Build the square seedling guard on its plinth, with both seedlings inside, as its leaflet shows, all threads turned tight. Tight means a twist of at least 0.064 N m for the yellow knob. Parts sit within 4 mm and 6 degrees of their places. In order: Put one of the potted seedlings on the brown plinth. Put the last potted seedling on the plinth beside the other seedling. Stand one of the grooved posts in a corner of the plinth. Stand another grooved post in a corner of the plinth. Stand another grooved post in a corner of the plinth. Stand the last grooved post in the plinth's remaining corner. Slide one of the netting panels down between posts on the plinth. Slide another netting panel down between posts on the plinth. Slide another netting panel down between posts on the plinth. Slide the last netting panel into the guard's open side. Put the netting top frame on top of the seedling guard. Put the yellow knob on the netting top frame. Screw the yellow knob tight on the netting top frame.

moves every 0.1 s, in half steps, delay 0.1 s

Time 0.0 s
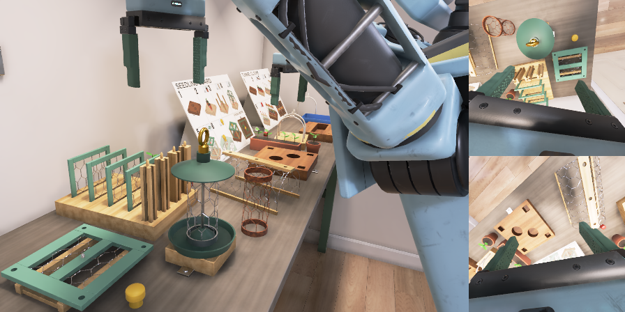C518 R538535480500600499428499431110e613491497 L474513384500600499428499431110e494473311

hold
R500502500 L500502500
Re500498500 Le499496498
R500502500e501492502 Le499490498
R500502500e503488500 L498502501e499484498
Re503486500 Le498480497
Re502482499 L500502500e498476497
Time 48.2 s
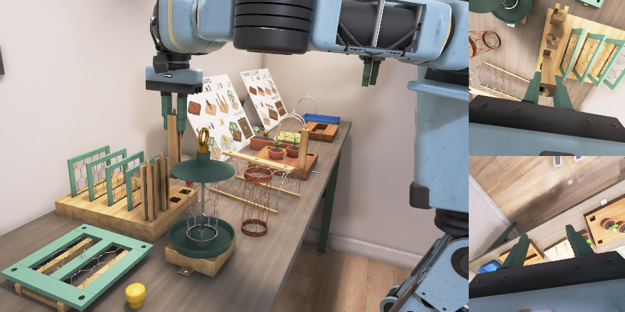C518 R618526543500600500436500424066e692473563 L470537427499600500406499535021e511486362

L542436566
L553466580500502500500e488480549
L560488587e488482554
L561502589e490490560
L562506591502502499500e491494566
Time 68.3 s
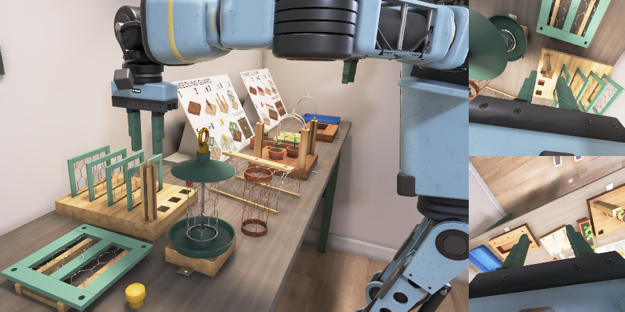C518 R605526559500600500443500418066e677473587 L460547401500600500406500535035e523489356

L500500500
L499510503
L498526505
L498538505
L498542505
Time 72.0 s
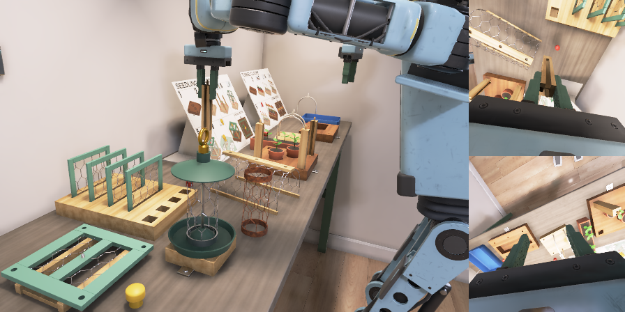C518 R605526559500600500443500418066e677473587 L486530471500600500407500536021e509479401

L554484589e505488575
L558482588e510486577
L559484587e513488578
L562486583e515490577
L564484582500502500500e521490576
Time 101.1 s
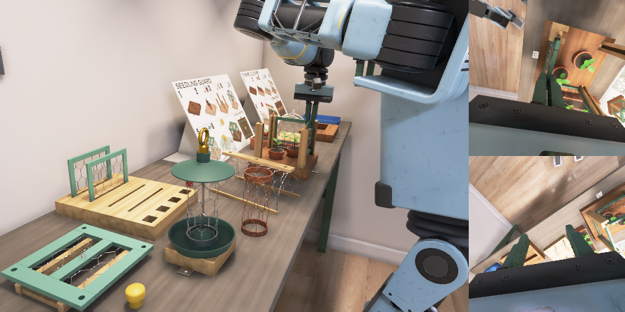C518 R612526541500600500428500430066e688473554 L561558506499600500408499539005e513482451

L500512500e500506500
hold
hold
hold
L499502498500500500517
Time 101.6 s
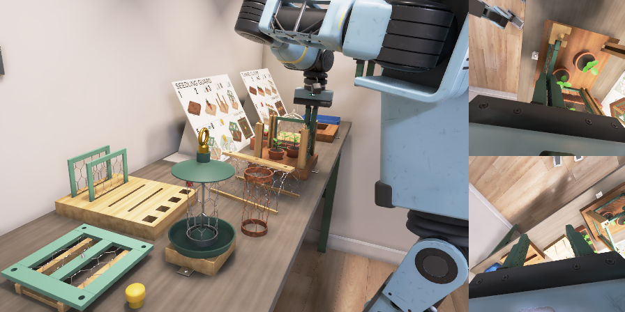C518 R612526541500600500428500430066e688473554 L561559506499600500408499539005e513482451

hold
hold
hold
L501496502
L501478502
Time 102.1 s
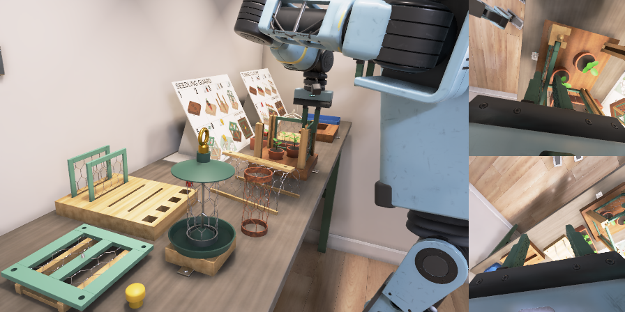C518 R612526541500600500428500430066e688473554 L561560506499600500408499539022e513482451

L498456501500500500506
L491434494
L479426488
L450450473e465466456
L422482459e449482438
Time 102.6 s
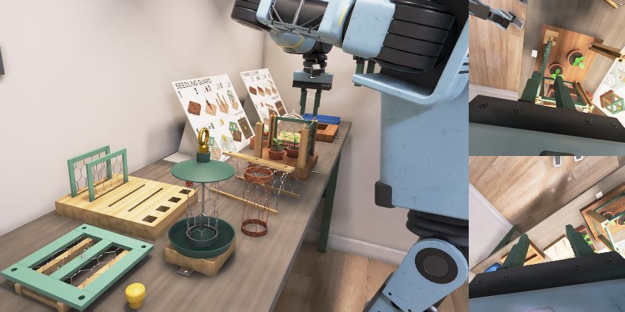C518 R612526541500600500428500430066e688473554 L554545502499600500408499539028e508474445

L408502451e442498426
L408504451500498500500e447504422
L410508450e452506423
L410510450e457506422
L408508451e461508422
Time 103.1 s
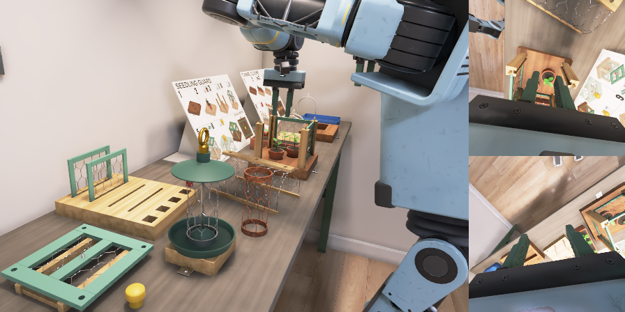C518 R612526541500600500428500430066e688473554 L531546489499600500408499538028e494475424

L406506451e468508421
L407506450500498500500e474508422
L408506451e479508426
L410510450e483510428
L408508451
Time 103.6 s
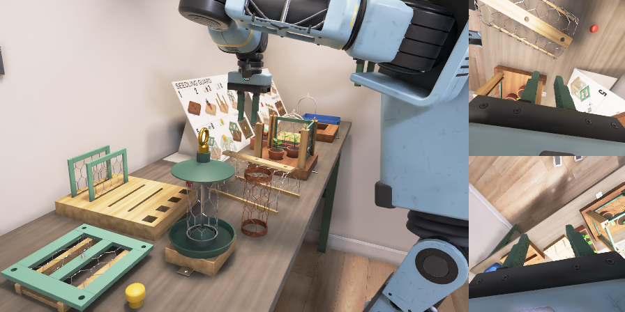C518 R612526541500600500428500430066e688473554 L506548476500600501407500538028e487477402

L408506451
L408508451498498501500
L408506451
L408506451e500506453
L408506451e502504459
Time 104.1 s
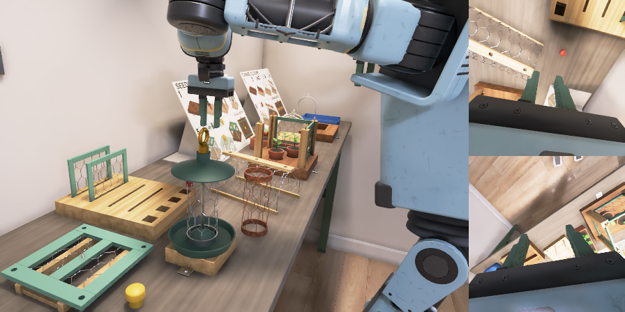C518 R612526541500600500428500430066e688473554 L481550462500600500407500537028e486481387

L408506451e501506464
L409508448500498500500e502510469
L410508450e500510477
L408504451
L408510451498498501500
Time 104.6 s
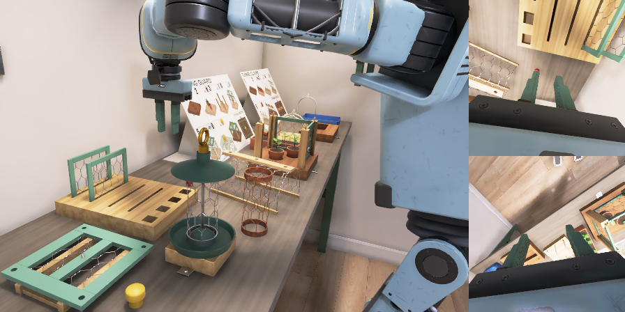C518 R612526541500600500428500430066e688473554 L455552448501600500407500536028e486483379

L408504451
L411506452
L418506457e499506516
L428506461e498504521
L447504472
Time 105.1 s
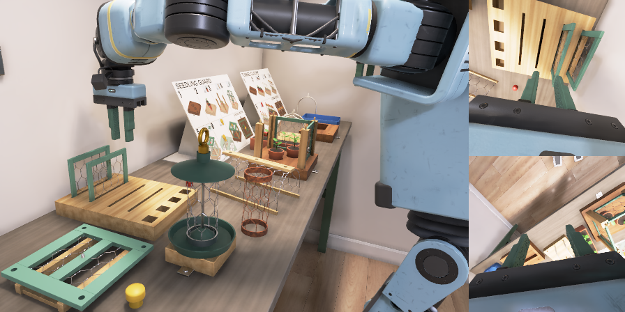C518 R612526541500600500428500430066e688473554 L432553436500600500407500536028e486486382

L467506482
L484500492
hold
hold
hold
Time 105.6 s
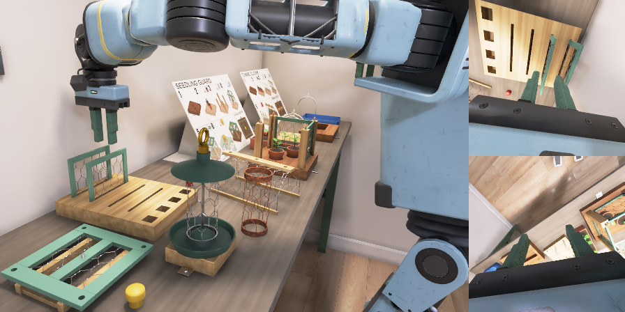C518 R612526541500600500428500430066e688473554 L428553434500600500407500536028e485487384

L500518503500498500500
L500536503
L500546503
L500542503500500503500
L500536500
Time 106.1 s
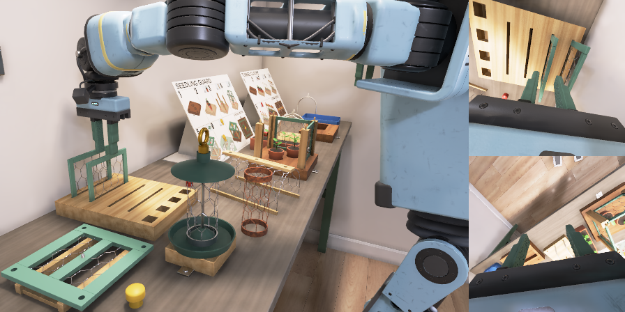C518 R612526541500600500428500430066e688473554 L428563434499600500406499535028e485491385

L502530499500500500500
L500518500
hold
hold
L500498500500500500472
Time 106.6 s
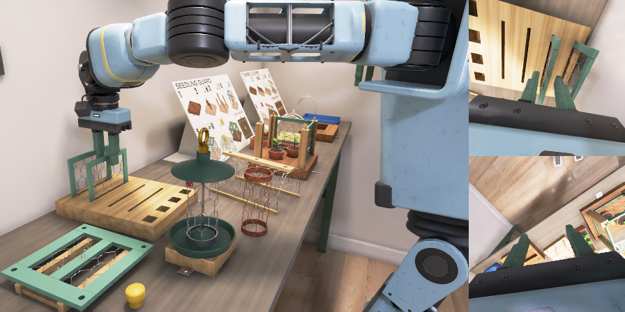C518 R612526541500600500428500430066e688473554 L428566434499600500406499535028e485493386

hold
L500500500
hold
hold
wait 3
L500478500
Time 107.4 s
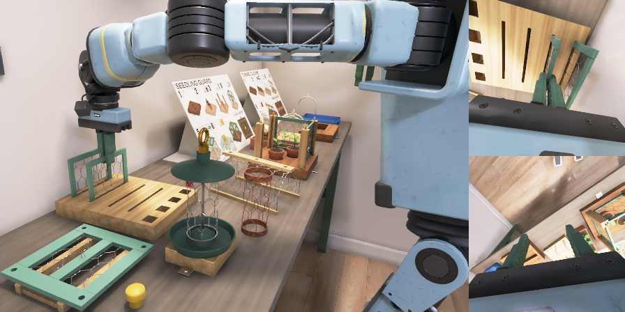C518 R612526541500600500428500430066e688473554 L428566434499600500406500535005e485493386

L502452503
L512430513e502462489
L529424526e502458489
L554438545e503466490
L571460562e503476500
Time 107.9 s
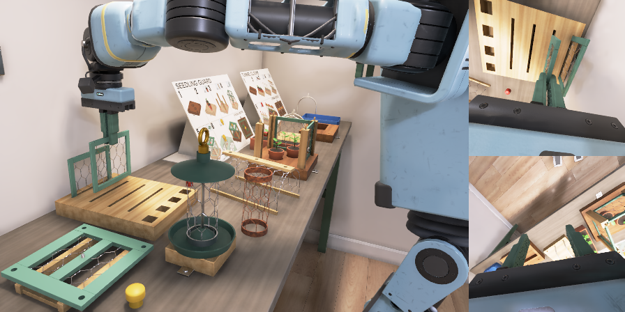C518 R612526541500600500428500430066e688473554 L432551438499600500406499535005e486484383

L580472570e502480509
L581474572502502499500e500482517
L583474570e500484523
L581468572e501480532
L582476569e502482539
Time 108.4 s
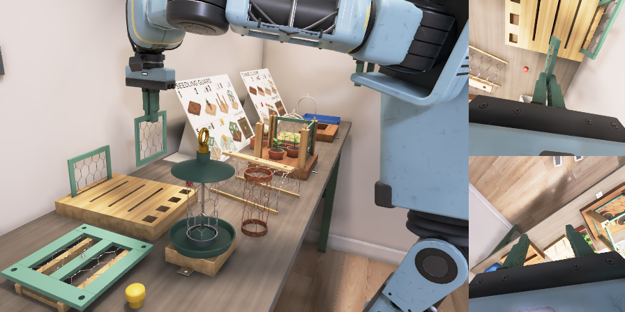C518 R612526541500600500428500430066e688473554 L454543457499600500407499535005e486479388

L581472572499502498500e504480545
L581474572499502498500e506482551
L581474572e508482554
L583470570502502499500e512480556
L582474569e513482560
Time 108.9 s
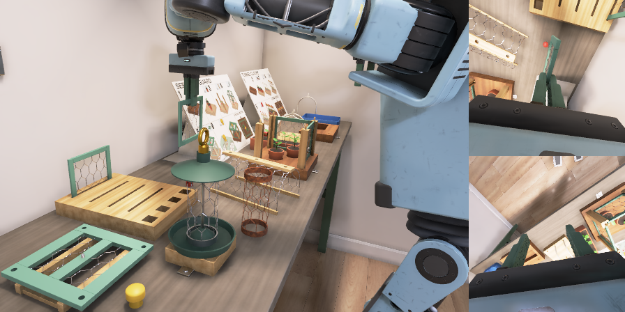C518 R612526541500600500428500430066e688473554 L477535476499600500407499536005e488474402

L580472570e518480564
L582474569e520482567
L581470572e526480568
L582476569500502500500e531484572
L580470570e537480570
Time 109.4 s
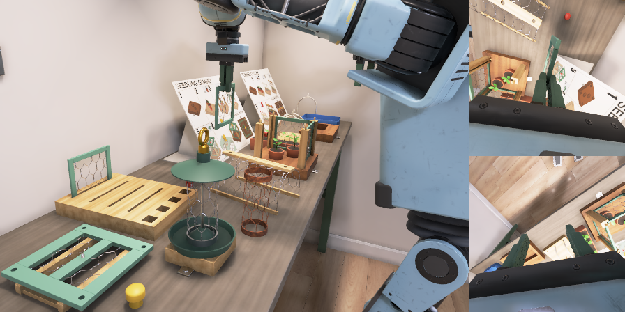C518 R612526541500600500428500430066e688473554 L499528495499600499407500537005e494469421

L583472570502502499500e542484573
L582478569e545490574
L579474568e551490572
L572484563e550496567
L562498553e545502556
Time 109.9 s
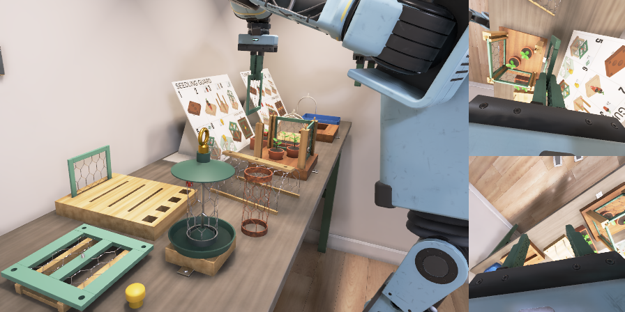C518 R612526541500600500428500430066e688473554 L521521514500600500408500538005e508465441

L538518531e525510534
L514524512
L500520500
hold
L500500500500502500500
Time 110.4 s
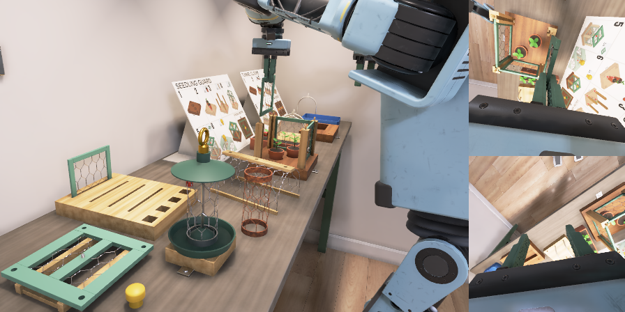C518 R612526541500600500428500430066e688473554 L528525520500600500408500538005e511468445

hold
hold
L504506502
L507512502498500501500
L506516501
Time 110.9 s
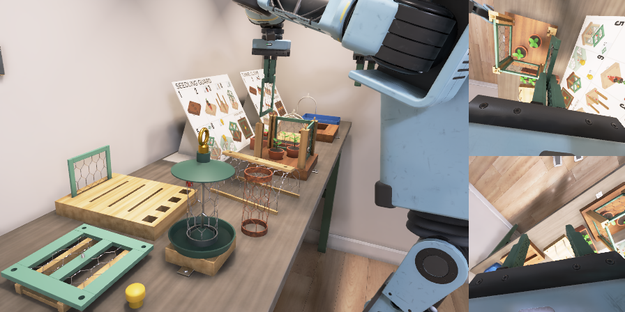C518 R612526541500600500428500430066e688473554 L529526520500600500408500539005e511468446

L503518500
L500518500
L499516498
L499514498
L500512500
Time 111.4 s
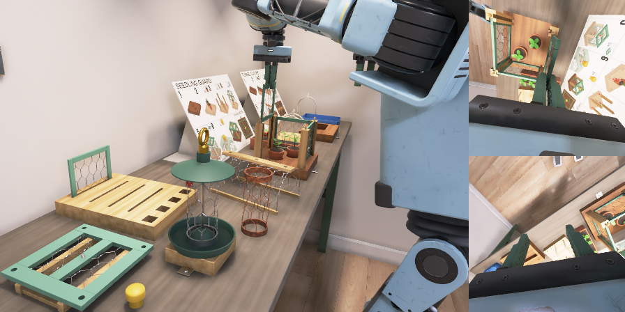C518 R612526541500600500428500430066e688473554 L529530520499600499408499539005e511471446

L500508500
hold
hold
hold
L500520500
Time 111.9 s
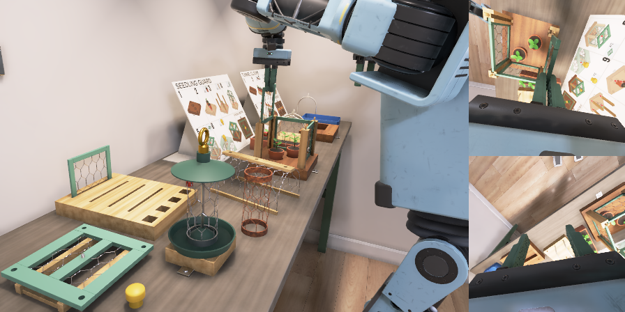C518 R612526541500600500428500430066e688473554 L529532520499600499408499539005e511471446

L500542500
L500562500e496526505
L498572501e498530507
L500576500e498536507
L500570500e499536506
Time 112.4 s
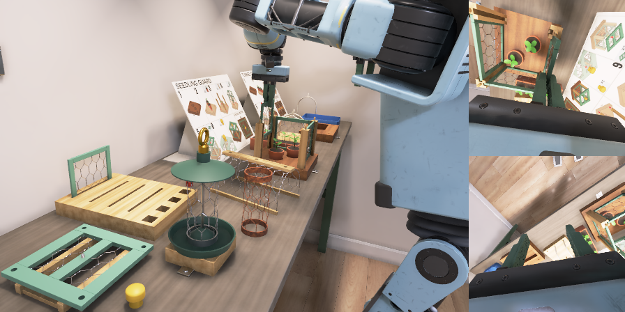C518 R612526541500600500428500430066e688473554 L529548520499600499408500539005e510479448

L499556498e501530504
L499540498e500522503
L500530500e500516503
L500524500e500512503
L500510500
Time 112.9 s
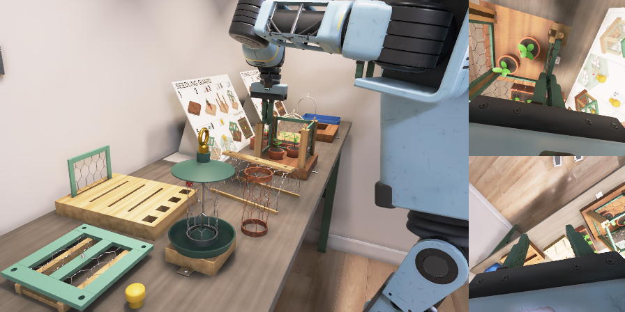C518 R612526541500600500428500430066e688473554 L529559520499600499408500539005e510485449

hold
hold
L500502500500500500517
hold
hold
hold
